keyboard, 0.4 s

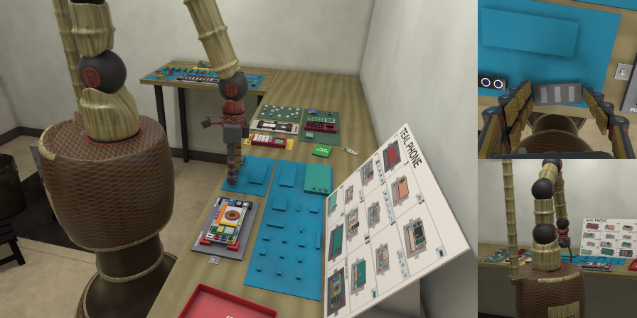R -9 552 852, 0 100 0, -6 0 -100, 74. Camera 577, 1 51 86, 100 -2 0

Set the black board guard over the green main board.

> a1 x10
